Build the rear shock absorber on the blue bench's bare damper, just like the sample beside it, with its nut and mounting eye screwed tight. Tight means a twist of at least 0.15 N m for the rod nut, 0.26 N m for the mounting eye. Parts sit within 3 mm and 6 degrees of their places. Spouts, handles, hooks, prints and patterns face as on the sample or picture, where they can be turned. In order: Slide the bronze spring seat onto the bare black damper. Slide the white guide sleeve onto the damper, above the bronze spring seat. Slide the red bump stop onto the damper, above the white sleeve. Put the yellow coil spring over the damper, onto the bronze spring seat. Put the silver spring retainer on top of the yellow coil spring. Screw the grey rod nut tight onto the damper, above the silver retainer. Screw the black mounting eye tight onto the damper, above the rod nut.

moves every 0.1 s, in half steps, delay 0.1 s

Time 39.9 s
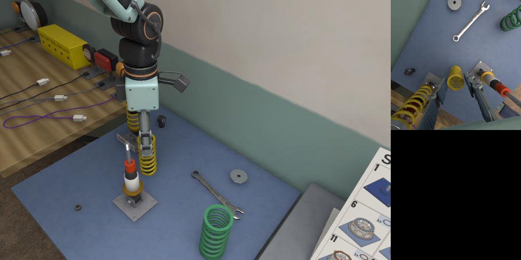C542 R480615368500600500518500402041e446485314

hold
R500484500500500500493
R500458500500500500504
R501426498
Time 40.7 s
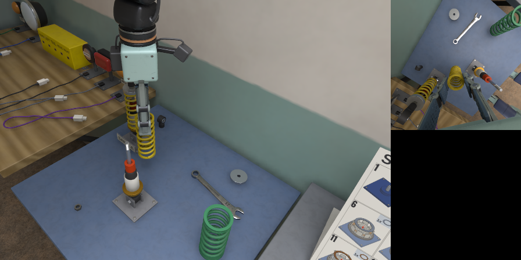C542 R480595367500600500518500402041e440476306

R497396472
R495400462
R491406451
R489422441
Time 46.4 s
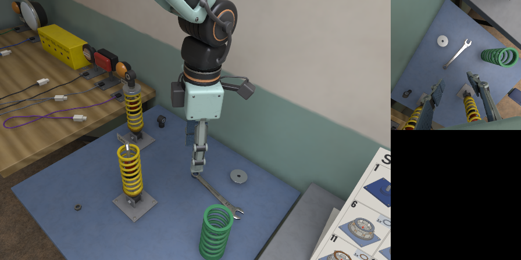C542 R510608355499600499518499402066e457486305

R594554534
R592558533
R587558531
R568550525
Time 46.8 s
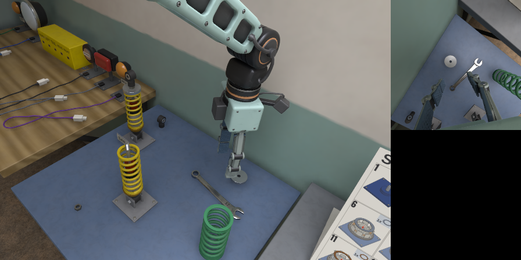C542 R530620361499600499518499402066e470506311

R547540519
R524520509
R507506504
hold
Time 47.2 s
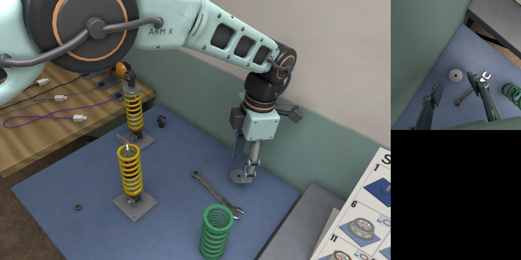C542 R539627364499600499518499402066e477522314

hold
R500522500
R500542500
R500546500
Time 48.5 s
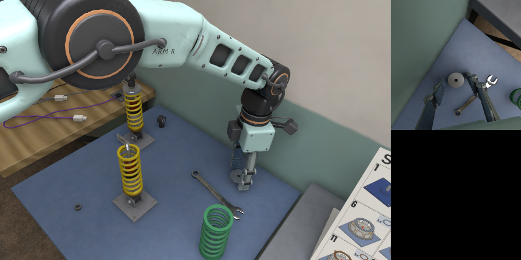C542 R539636364500600500518500402054e478527315

hold
hold
R499496502500498500500
R496476499500490500493
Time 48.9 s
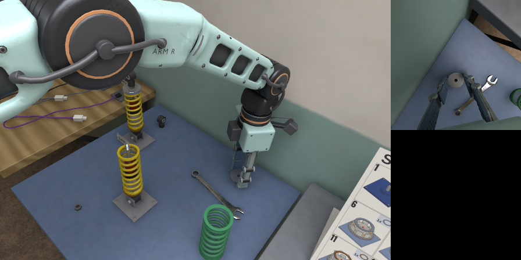C542 R539636364500600500518500402043e478527315

R490454497500480500504
R480436493500472500500
R468428489500466500500
R460424485500464500500
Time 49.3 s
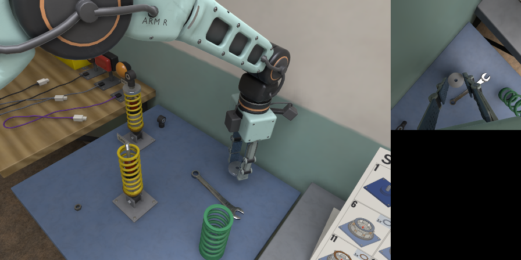C542 R536625364500600500534500406043e476518313

R454426483499464502500
R450428485499462502500
R449432483499462502500
R447432482499464502500
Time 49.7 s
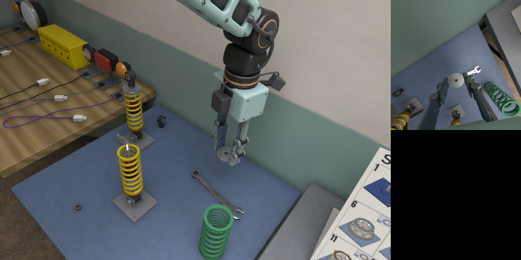C542 R526609360501600500559500419043e469500308

R446436481499464502500
R443438481499464502500
R443440481499464502500
R440442481499464502500
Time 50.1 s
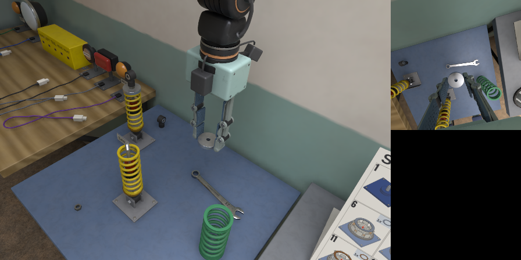C542 R514595356501600500579500438043e461486300

R437444479499462502500e463452456
R434448476499464502500
R431454476499464502500
R427462475499462502500
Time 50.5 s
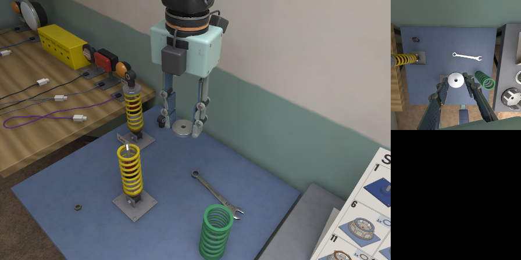C542 R500584351501600500593500462043e452474291

R425472474499464502500
R422486474500466503500
R424498476500466503500
R441510480499472502500
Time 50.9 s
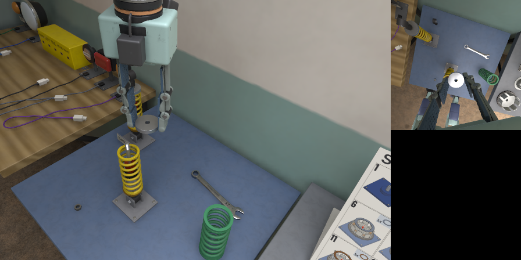C542 R483579346500600501599500489043e440466283

R461516488499480502500
R480514493499488502500
hold
hold
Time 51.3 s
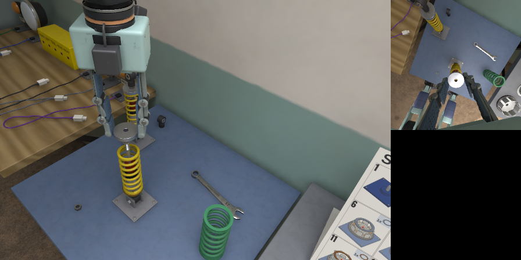C542 R476581343500600500600500502043e436464281

R500498500
hold
hold
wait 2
R499514502
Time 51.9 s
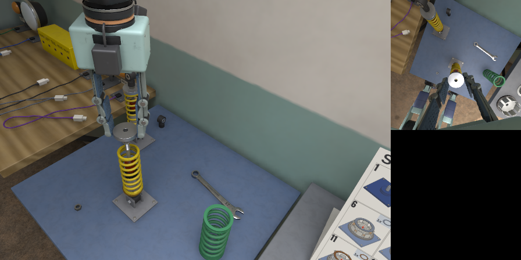C542 R476581343500600500600500502043e436464281

R500528503
R500528503
R500518500
R498518499
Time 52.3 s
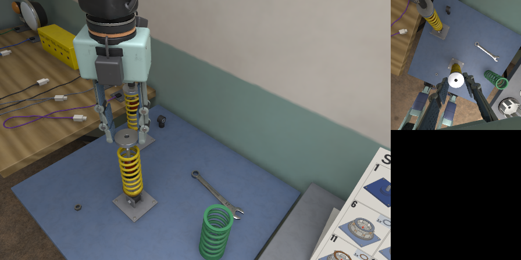C542 R476586344500600500600500502043e438465282

R500522500
R500524500
R500524500
R500522500
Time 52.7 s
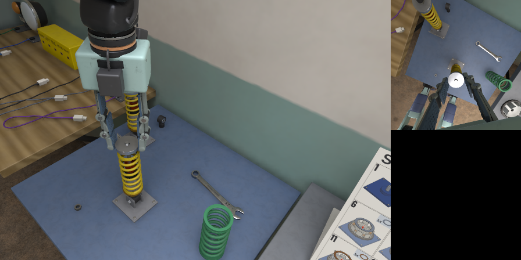C542 R476591343500600500600500502043e440466284

R500518500
R500510500
hold
hold
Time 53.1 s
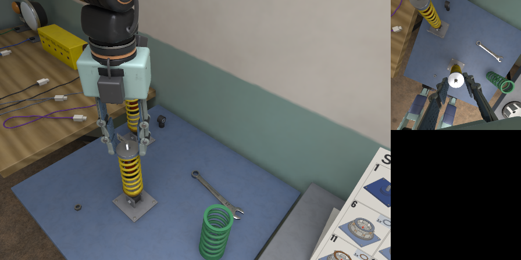C542 R476593343500600500600500502043e441467285

R502500501
hold
hold
hold
R500500500
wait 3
R500500500500500500517
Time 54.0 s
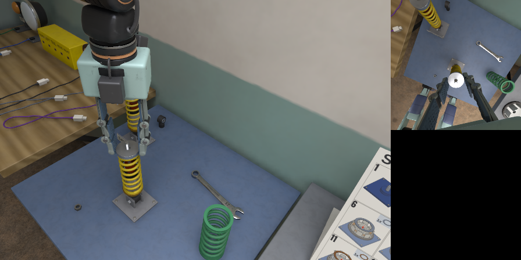C542 R476593343500600500600500502043e441467285

hold
hold
hold
R500496500500498500500
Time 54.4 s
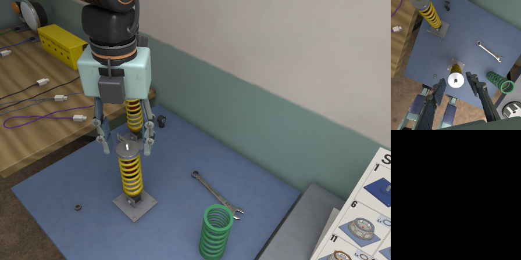C542 R476593343500600500600500502060e441467285

R500476500500490500500
R496454502500480500500
R478440505500474500500
R458438509500470500500
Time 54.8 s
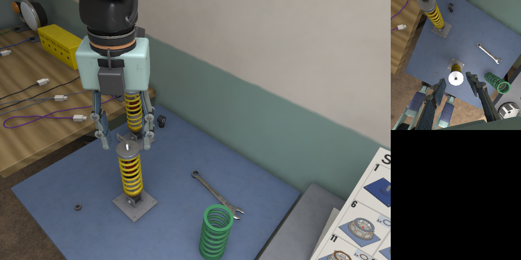C542 R475588343500600500600500509060e439466283

R440454510500468500500
R429480511499468502500
R427512507499468502500
R433538502500470500500
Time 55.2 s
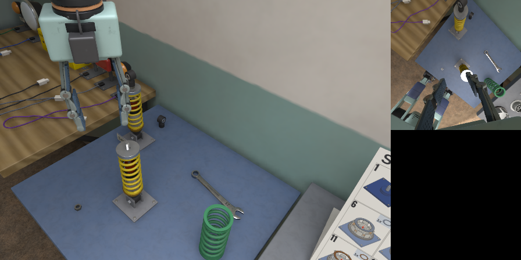C542 R464578345500600500595500532060e430462279

R443560497500468500500
R452576491499466502500
R462588486500464503500
R472590484502464501500
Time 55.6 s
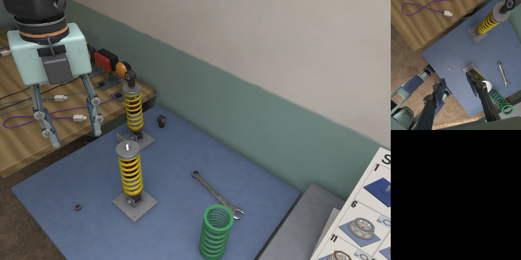C542 R451590345500600499584500554060e431463282

R479594482500462500500
R486594483500464500500
R490594481502464501500
R494588479503466500500
